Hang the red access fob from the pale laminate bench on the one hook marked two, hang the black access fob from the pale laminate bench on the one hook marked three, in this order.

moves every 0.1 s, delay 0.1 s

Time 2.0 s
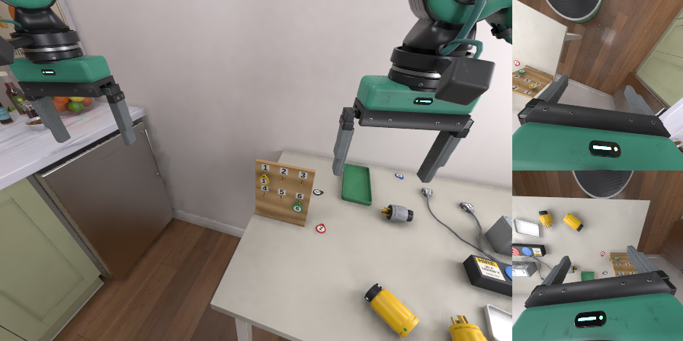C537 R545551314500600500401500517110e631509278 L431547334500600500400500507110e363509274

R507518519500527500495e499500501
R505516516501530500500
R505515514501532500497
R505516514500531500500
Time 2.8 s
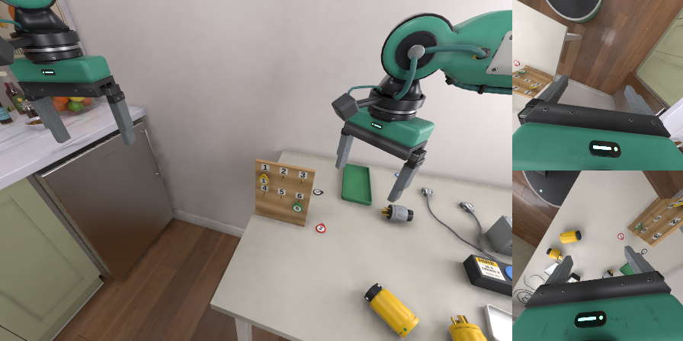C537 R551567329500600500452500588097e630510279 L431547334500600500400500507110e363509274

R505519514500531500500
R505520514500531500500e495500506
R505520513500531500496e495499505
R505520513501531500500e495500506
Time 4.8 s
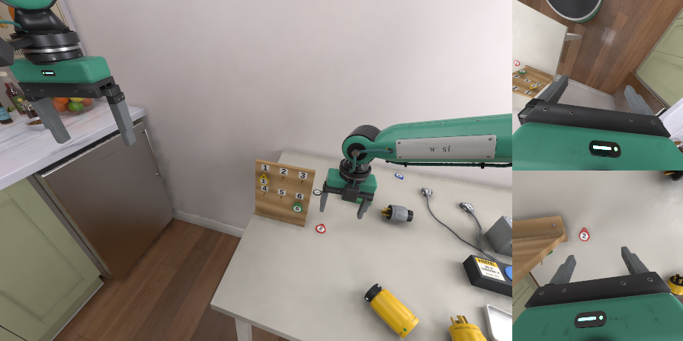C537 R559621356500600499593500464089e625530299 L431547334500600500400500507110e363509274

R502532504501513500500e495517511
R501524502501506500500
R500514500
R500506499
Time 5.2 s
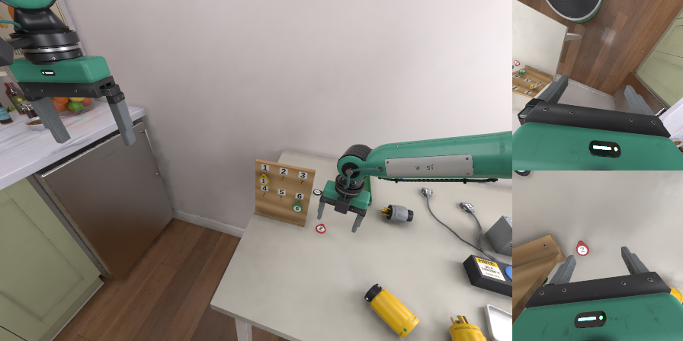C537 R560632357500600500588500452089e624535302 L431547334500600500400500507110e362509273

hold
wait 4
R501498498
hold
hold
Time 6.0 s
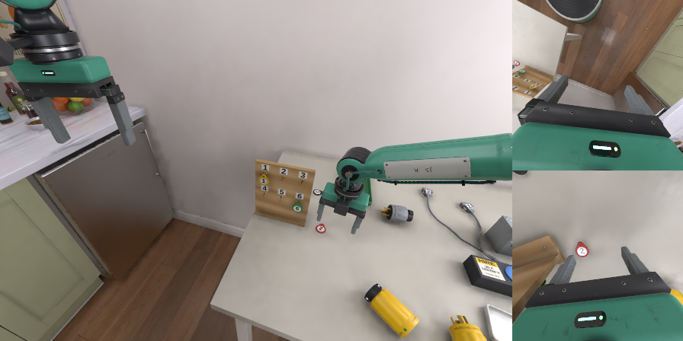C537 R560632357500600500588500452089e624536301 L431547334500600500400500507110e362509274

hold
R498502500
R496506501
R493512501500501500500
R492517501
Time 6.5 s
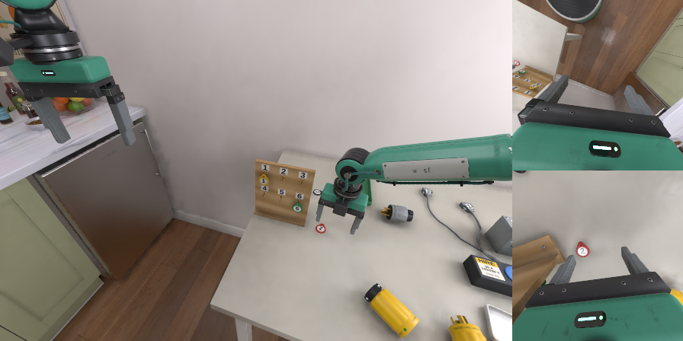C537 R559634358500600500588500452089e622537303 L431547334500600500400500507110e362509274

R494517501
R497516500e497514506
R499510500e502518503
R500505499e503514501
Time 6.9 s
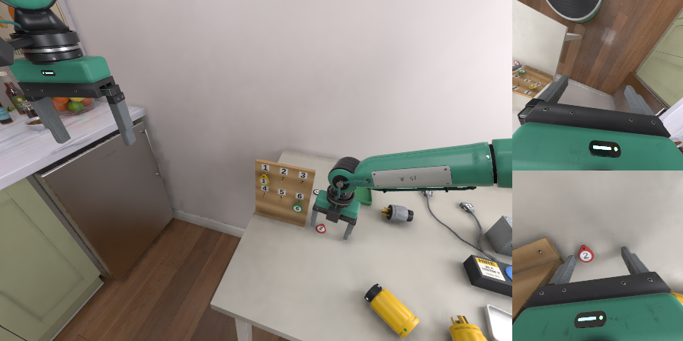C537 R556641358500600500588500452089e620541306 L431547334500600500400500507110e363509273

Re501507501
R501501499
hold
hold
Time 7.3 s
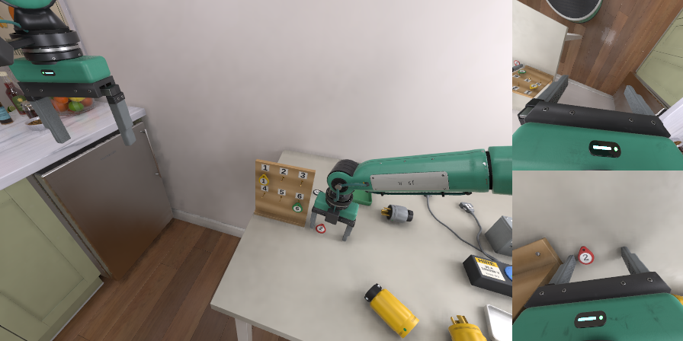C537 R556642358500600500588500452089e621544306 L431547334500600500400500507110e363509274

R501501499500500500495
hold
R501501499500500500495
hold
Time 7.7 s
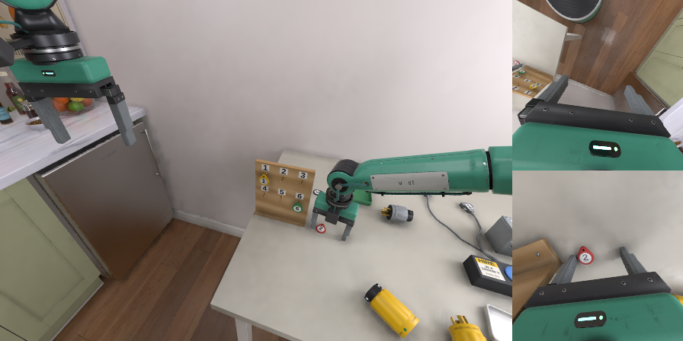C537 R556642358500600500588500452079e622544306 L431547334500600500400500507110e363509274

R500501499500500500495
hold
R501501499500500500495
hold
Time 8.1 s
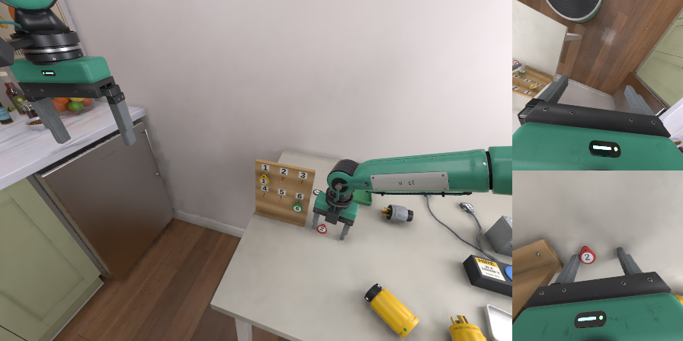C537 R556642358500600500588500452069e621544306 L431547334500600500400500507110e363509274

R501501499500500500495
hold
R501501499500500500495
hold
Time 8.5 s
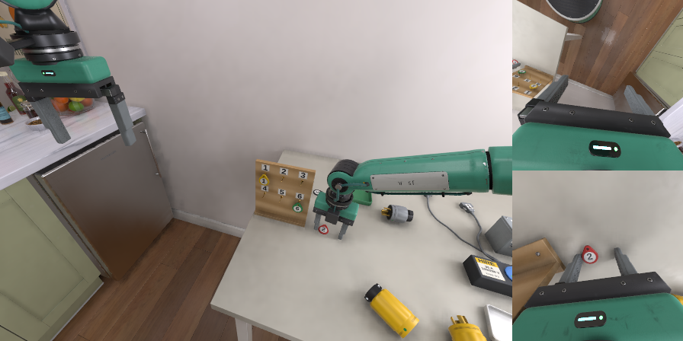C537 R556642358500600500588500452058e621544306 L431547334500600500400500507110e363509274

R500501499500500500495
hold
R500501500500500501495
hold
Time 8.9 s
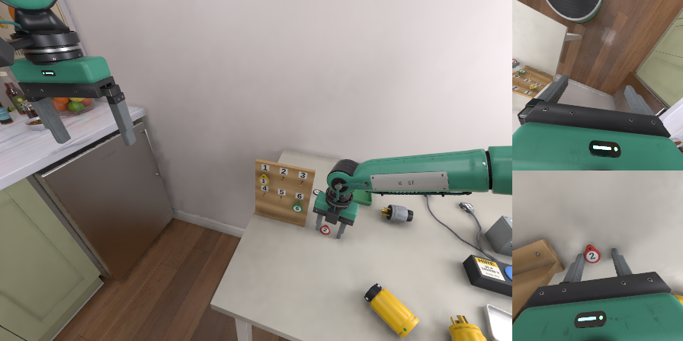C537 R556642358500600500588500452048e621544306 L431547334500600500400500507110e362509274

R501501499500500500495
hold
R500501499500500500495
hold
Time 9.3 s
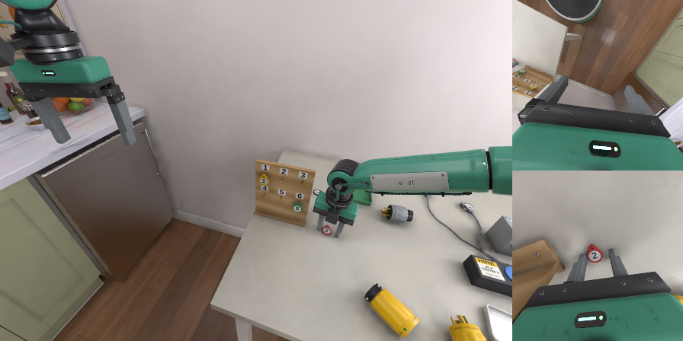C537 R556642358500600499587499451038e621544306 L431547334500600500400500507110e363509274

R500501499501500501495
hold
R501501499500500500495
hold
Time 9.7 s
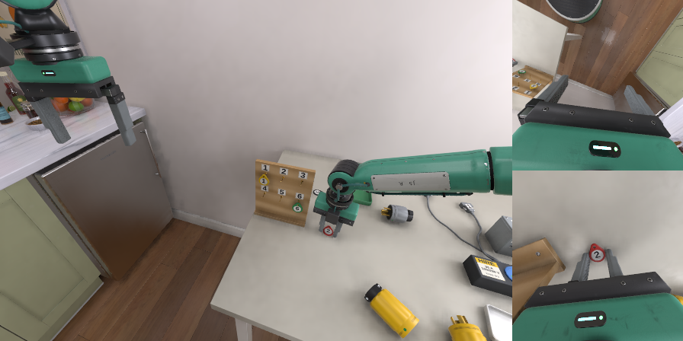C537 R556642358500600500587500451031e622544306 L431547334500600500400500507110e363509274

R500500499500500500495
R500496499500500500504
R500490499
R500479499
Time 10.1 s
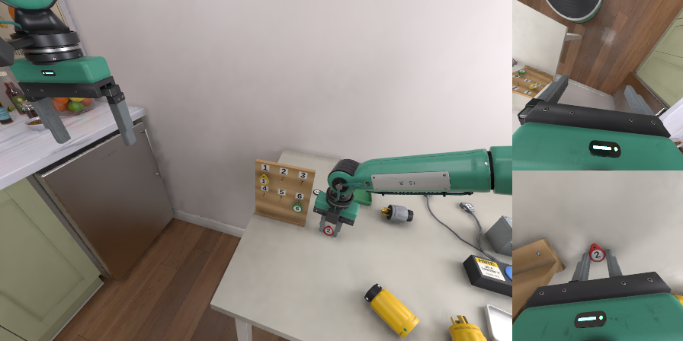C537 R556640358500600500587500452031e622543305 L431547334500600500400500507110e362509273

R500472499
R500476499
R501485499
R501493499
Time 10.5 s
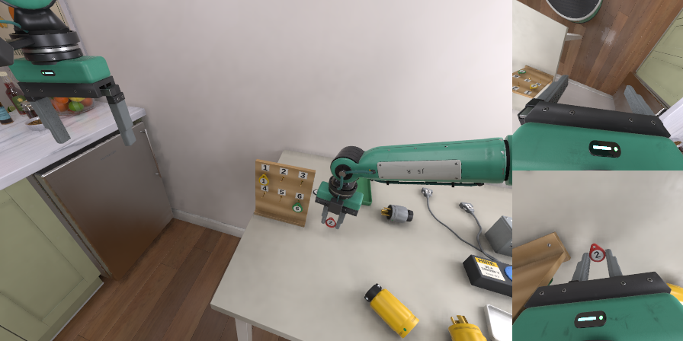C537 R556631358500600500587500451031e623539303 L431547334500600500400500507110e363509274

hold
hold
R500499499
R500498499
R500495499
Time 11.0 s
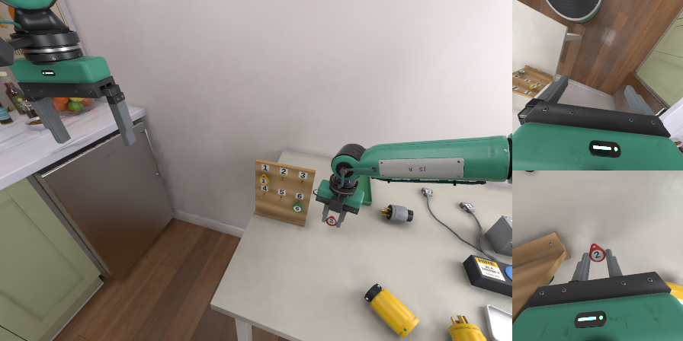C537 R556630358500600500587500451031e623539303 L431547334500600500400500507110e362509274

R500490497502500499500
R498484493507500498500
R496478489512500496500e502479491
R493475486517500494500e498472490
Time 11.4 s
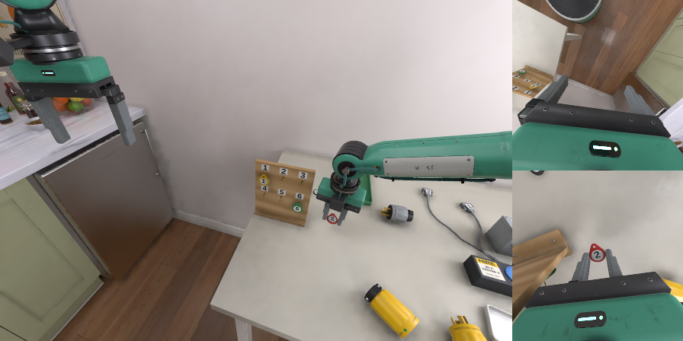C537 R555624356503599510588502452031e624533300 L431547334500600500400500507110e362509273

R489474484522499492500
R482474483525499491500
R476473484526500490500
R470474488527500490500
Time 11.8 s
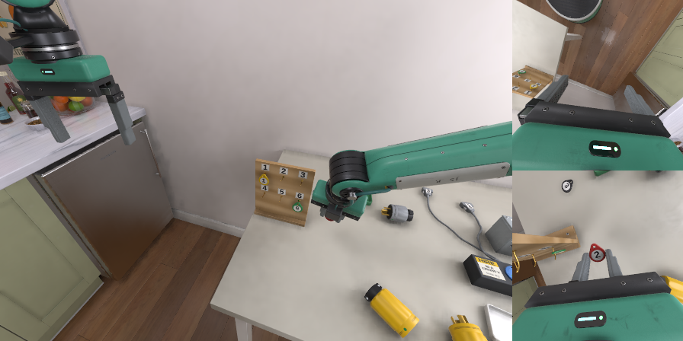C537 R548612349516588544589507454031e618520299 L431547334500600500400500507110e362509274

R464475494528499490500
R460477501528499490500e434486527
R458479507527500490500e425490527
R459482513526500491500e425498523
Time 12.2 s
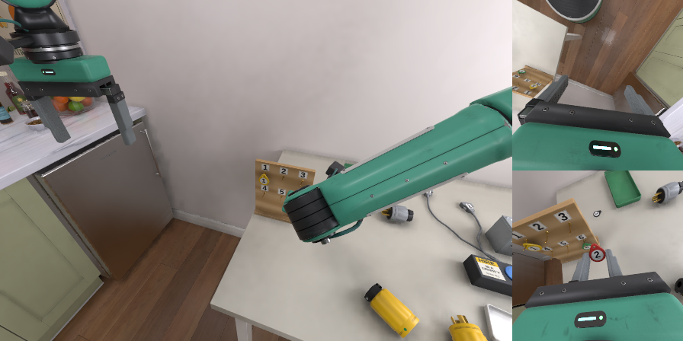C537 R531602350526559576591512459031e591513309 L431547334500600500400500507110e363509274

R462485517524500492500e431504517
R470490519519500494500
R478494519512500496500
R489498515506500498500
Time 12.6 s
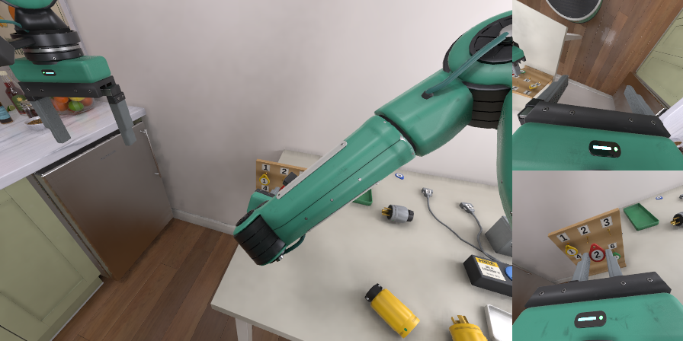C537 R518598357531534589592514463031e571515314 L431547334500600500400500507110e363509274

R497501510502499499500
hold
R501499500
hold
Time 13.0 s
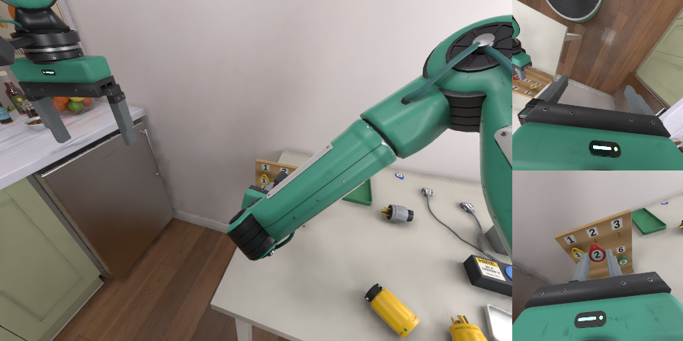C537 R516598361530531590592514464031e567517316 L431547334500600500400500507110e363509274

hold
R502502502
R503504505
R503505507
R504506507
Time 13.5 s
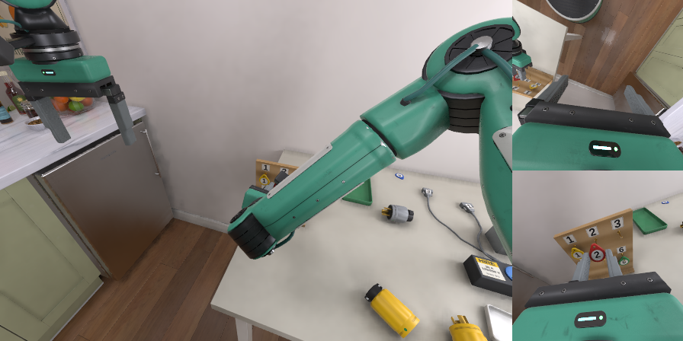C537 R516600363531531590592514464031e567518316 L431547334500600500400500507110e363509274

R504505506
R503503505e498502501
R502503504
R502502503
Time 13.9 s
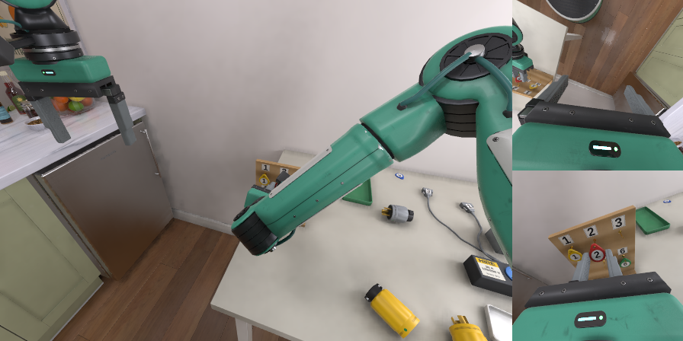C537 R517602366530531590592514464031e567519317 L431547334500600500400500507110e363509274

R502502502
R502502502
R502502503
R502502503
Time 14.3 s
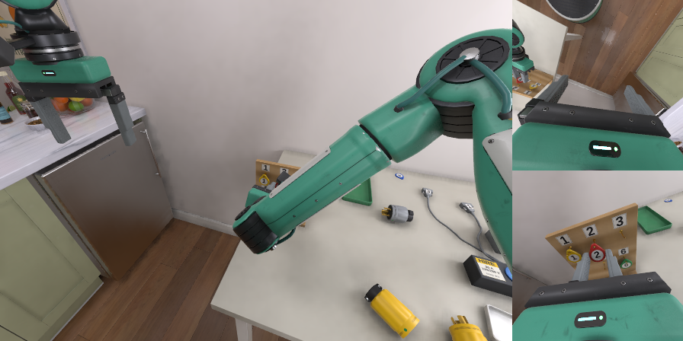C537 R518604367531531590592513464031e567520317 L431547334500600500400500507110e363509274

R502501503
R503500503
R503499503 L501499499
R502499503
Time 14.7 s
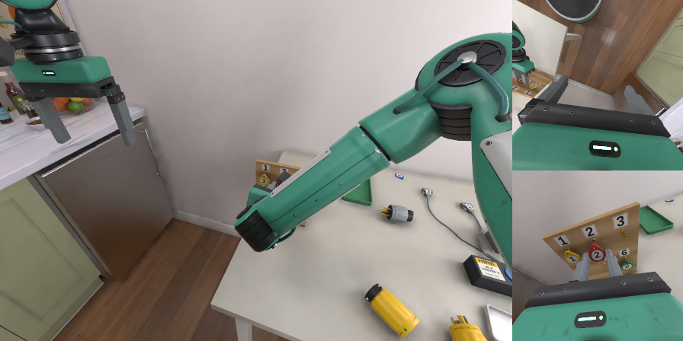C537 R518604369530531590592514464031e568521318 L431547334500600500400500507110e363509274

hold
hold
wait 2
R501499499500500500513
hold
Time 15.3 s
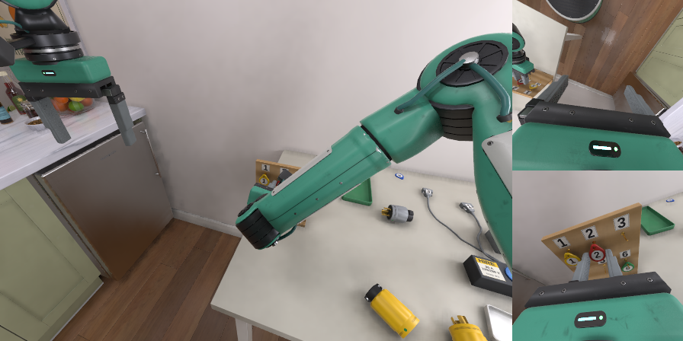C537 R518604370530531590592514464031e568521317 L431547334500600500400500507110e363509274

hold
hold
R501499498
R500497494
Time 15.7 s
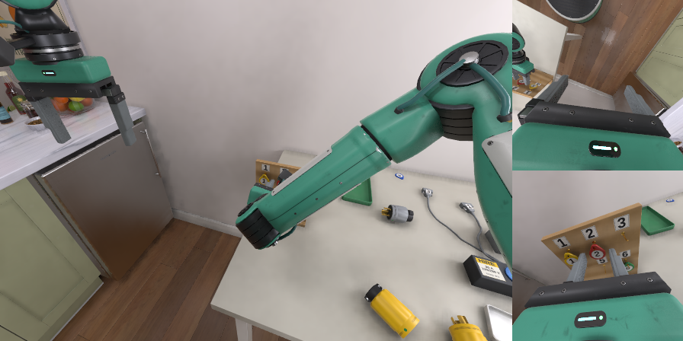C537 R518604370530531590592513464044e568521317 L431547334500600500400500507110e363509274

R498495489
R497489480
R498482472500500501500e499486493
R506472469496501505500e517477487
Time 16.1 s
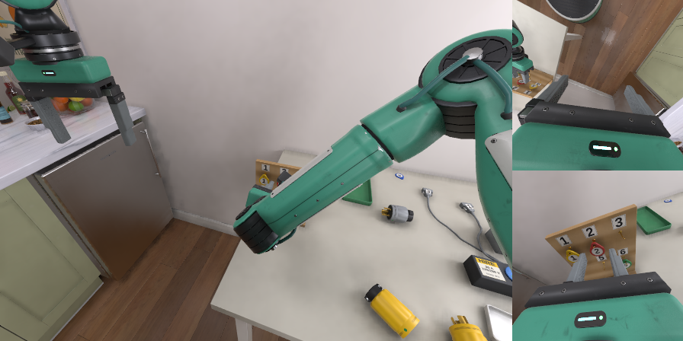C537 R517601363530531590592514464044e568517316 L431547334500600500400500507110e363509274

R515465472490503509500e541473481
R524468484484505515500e560480477
R527476497480507519503
R528481506478509521500
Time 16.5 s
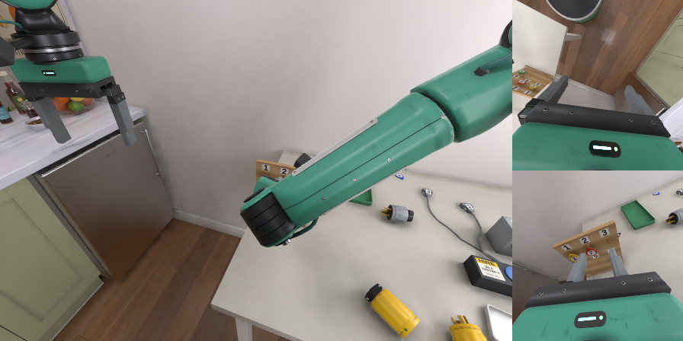C537 R523589355529547583588520458044e584509309 L432547334500600500400500507110e363509274

R528485512478510521500
R530489519478512520500
R532494524479514519500
R532500531479516518500e523522498
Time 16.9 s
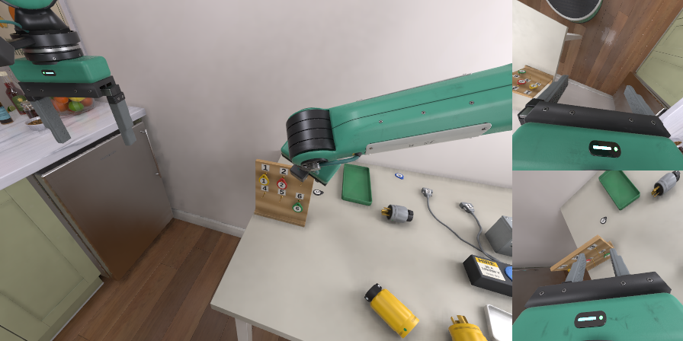C537 R535583360520579558572528437047e609513301 L431547334500600500400500507110e363509274

R531508537480517516500e511523506
R528516541482518514500
R525524542484518512500
R520531541486518509500
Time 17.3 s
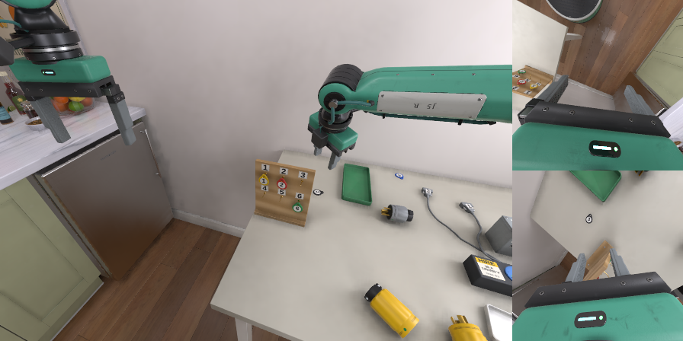C537 R548586376509596527546520414047e616523302 L431547334500600500400500507110e363509274

R517537539488518507500
R513542536491518505500
R510547532493517503500
R507550527495514502500
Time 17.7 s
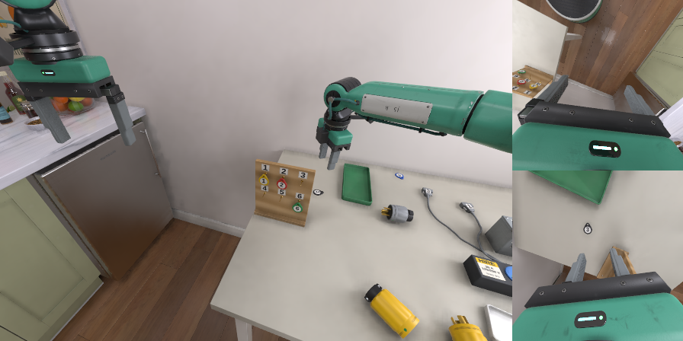C537 R556605395501600504516504401047e604541315 L431547334500600500400500507110e362509273

R505550521497511501500
R503545513499507500500
R501537506500504499500
R501525502
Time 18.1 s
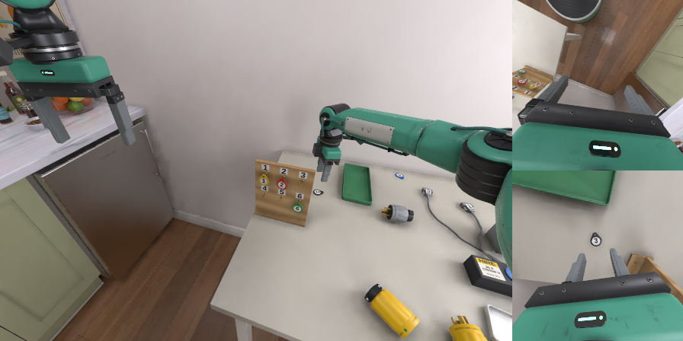C537 R558625403499600499501499400047e597554320 L431547334500600500400500507110e362509273

R500515500
R500506499
hold
hold
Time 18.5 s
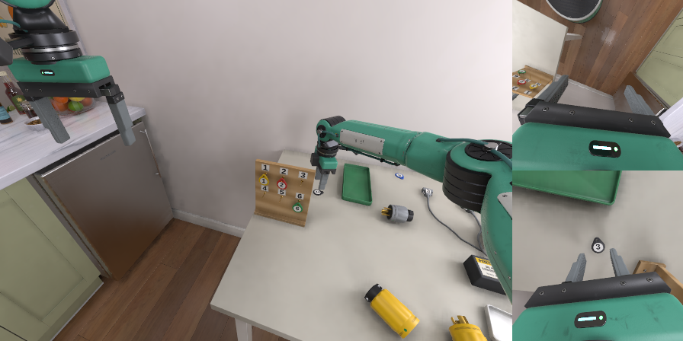C537 R558631404500600499501499400047e596556320 L431547334500600500400500507110e363509273

R500502499
R500506499
R500513498
R500518498
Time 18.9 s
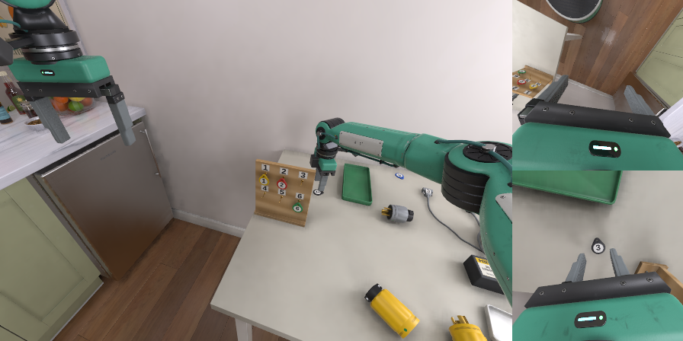C537 R558635404500600499501499400047e596558321 L431547334500600500400500507110e363509273

R501519498
R501515498
R501510498
R500505499
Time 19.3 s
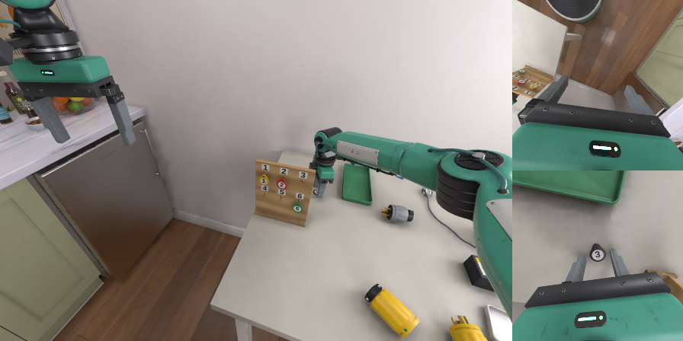C537 R558642404500600499501499400047e595562321 L431547334500600500400500507110e363509273

hold
R500500499500500500503
hold
hold
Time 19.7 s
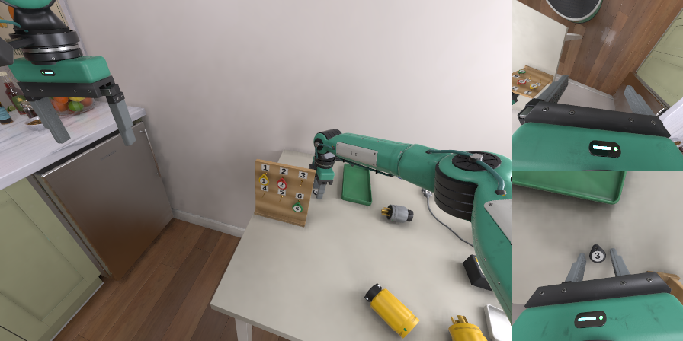C537 R558642404500600500501500400049e595562321 L431547334500600500400500507110e363509274

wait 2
R501500499500500501495
hold
R501500499500500500495
hold
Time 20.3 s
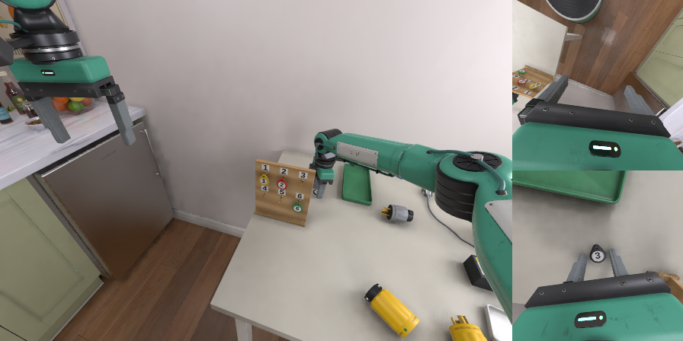C537 R558642404500600500501500400039e595562321 L431547334500600500400500507110e363509273

R500500499500500500495
hold
R500500498500500500495
hold
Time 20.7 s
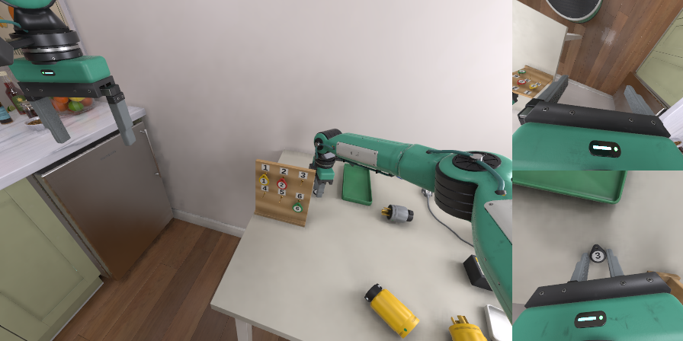C537 R558642404500600500501500400031e595562321 L431547334500600500400500507110e363509273

R501500498500500500495
hold
R501498499500500500495
R501493499500500500504
R500483499
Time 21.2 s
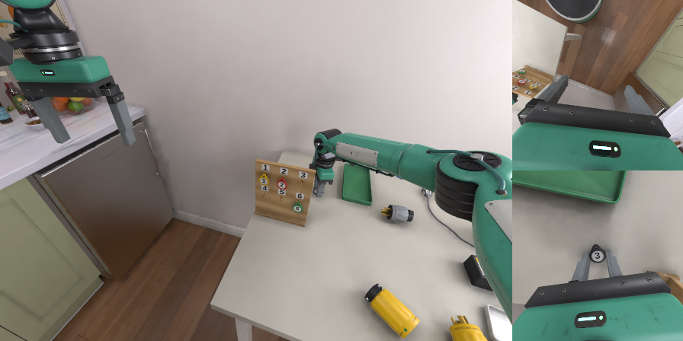C537 R558641404500600500501500400031e595561321 L431547334500600500400500507110e363509273

R500474498
R500473498
R501480499
R501489499
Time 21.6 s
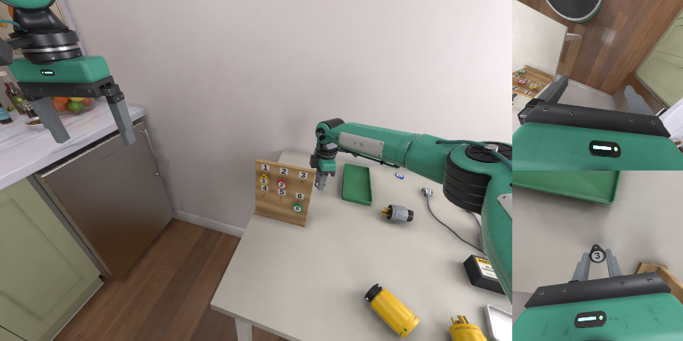C537 R558631404500600500501500400031e596556320 L431547334500600500400500507110e363509273

R501495499
hold
hold
hold
R500495498
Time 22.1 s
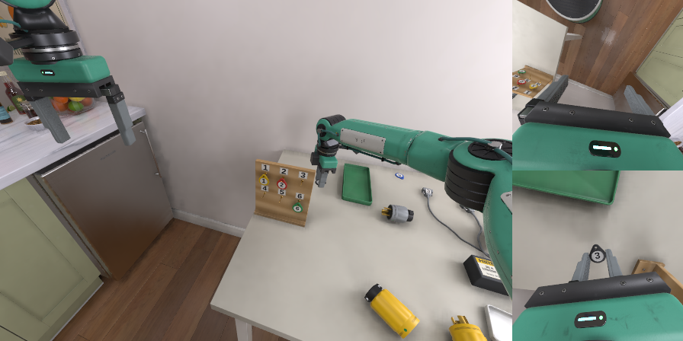C537 R558630404500600500501500400031e597556320 L431547334500600500400500507110e363509273

R501489497501499500500
R503480493502498500500e508484495
R505473488504496499500e516478491
R508465480507492497500
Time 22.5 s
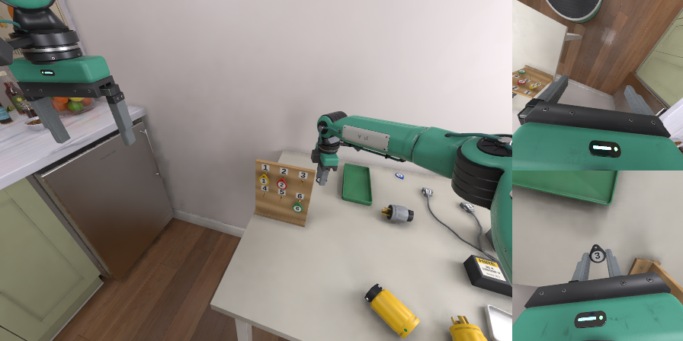C537 R559624402501600502503502400031e601549317 L431547334500600500400500507110e363509273

R510461472511488495500
R511460466514485493500
R510462461515483491500
R507464458515483490500
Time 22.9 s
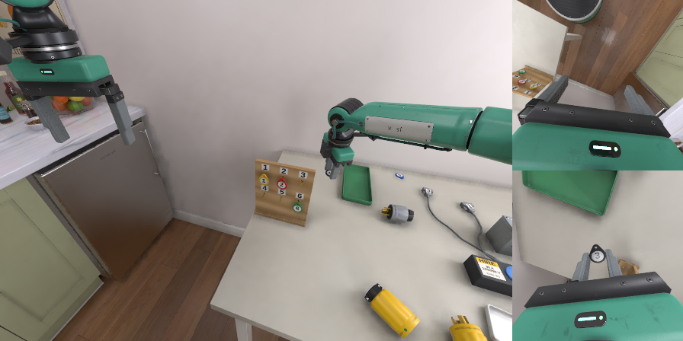C537 R562608390508597521523519405031e619534304 L431547334500600500400500507110e362509273

R504466457515482488500
R500470455515482486500
R495474455516482484500e514477475
R487480458516483482500
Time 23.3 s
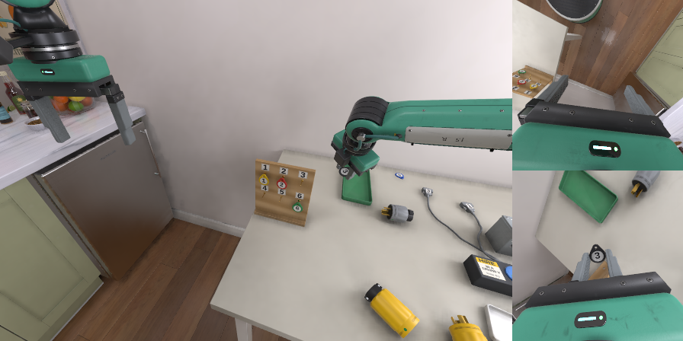C537 R563594371516587547552533421031e629523291 L431547334500600500400500507110e362509274

R480485462516484481500
R474492469515485480500
R468497475515486478500e462481522
R464503482514488477500e445483532
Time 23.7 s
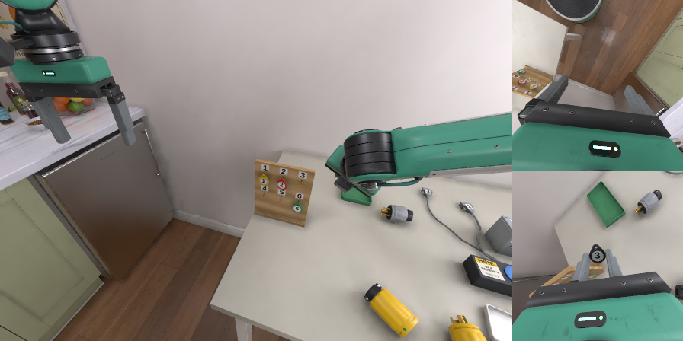C537 R556589357523569568576531443031e626517291 L431547334500600500400500507110e362509274

R461507489514489477500e434489537
R460512496513490477500e426497539
R461515501512492479500e425505536
R469516508509495485500e440512527
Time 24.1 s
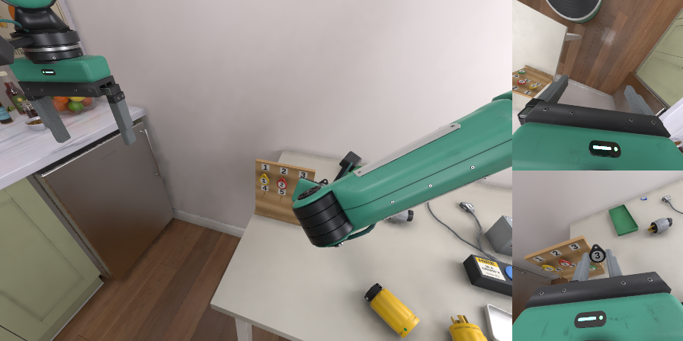C537 R537593353530541586593508464031e590513310 L431547334500600500400500507110e363509274

R479515512505497491500e462514517
R490511511e481510509
R498505508
R501502504500500500500
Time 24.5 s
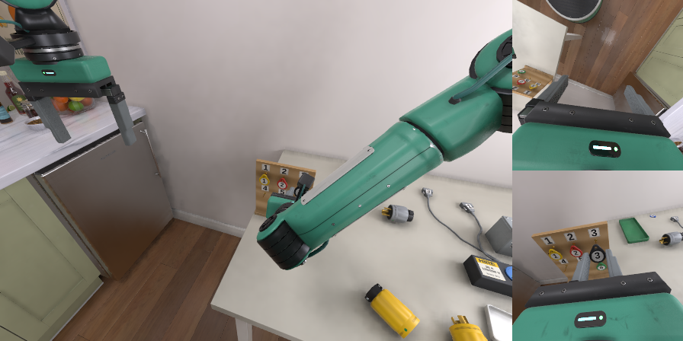C537 R529599357531531590595499468031e580517314 L431547334500600500400500507110e363509274

hold
hold
hold
R503502502
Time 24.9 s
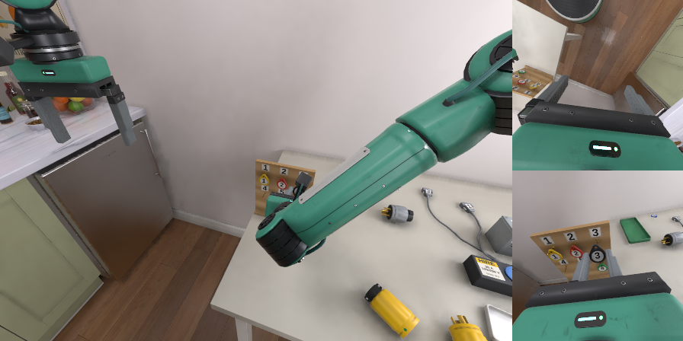C537 R529599358531531590595499468031e579517314 L431547334500600500400500507110e363509274

R505504506
R504505506
R503504504
R502502503
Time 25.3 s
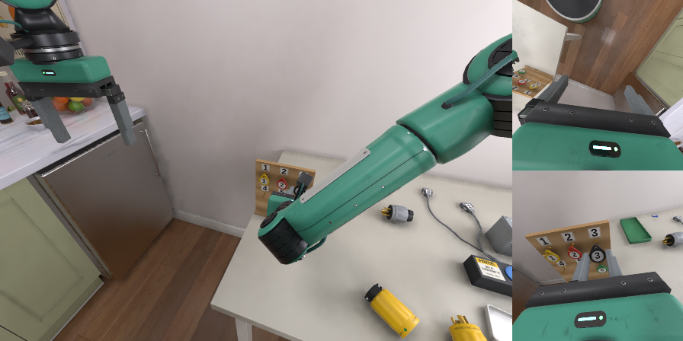C537 R530601360531531590595499468031e580518315 L431547334500600500400500507110e363509274

R502502503
R502502503
R503502503
R503502503
